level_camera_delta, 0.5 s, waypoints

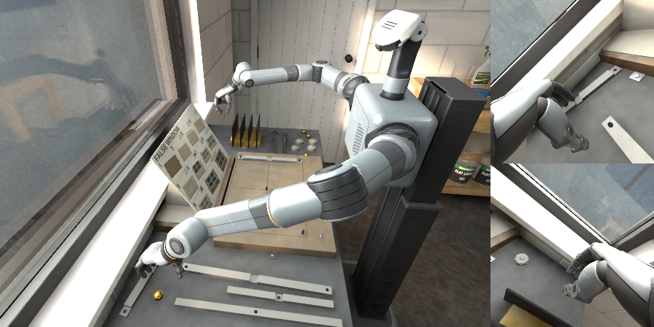R -114 589 1319, 0 100 -1, -99 0 13, 19, tips 17 29 124, 25 64 125, 6 64 124, -13 40 67. L -237 703 488, -2 100 0, 95 2 -32, 76, tips 17 0 123, 28 -93 125, 6 -93 125, -17 -93 121. Base. Camera 718, -1 57 82, 100 1 0

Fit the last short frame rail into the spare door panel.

R500500500500500500499t500500500i500499499m500500500r500500500 L460527502500500500501t500500500i500500500m500500500r500501500 B500500500
